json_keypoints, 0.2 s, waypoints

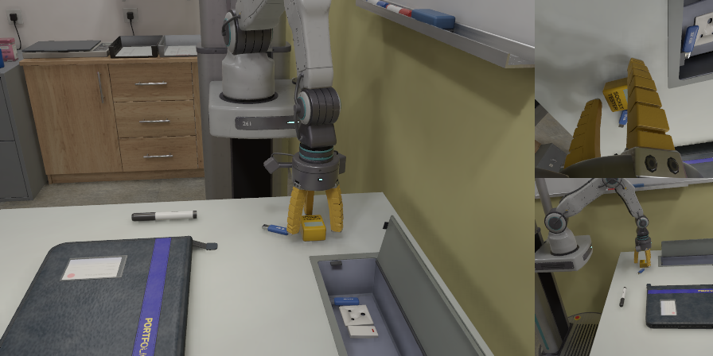R 471 100 773, 0 0 -100, 100 1 0, 74. Camera 1303 -71 1275, -90 9 -43, 10 100 0
{"arm": {"points": [471.1, 100.6, 893.1, 423.7, 100.1, 773.3, 517.4, 100.7, 772.9]}}

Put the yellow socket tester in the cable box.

{"arm": {"points": [471.2, 101.5, 885.8, 424.4, 100.9, 765.8, 517.5, 101.5, 765.7]}}
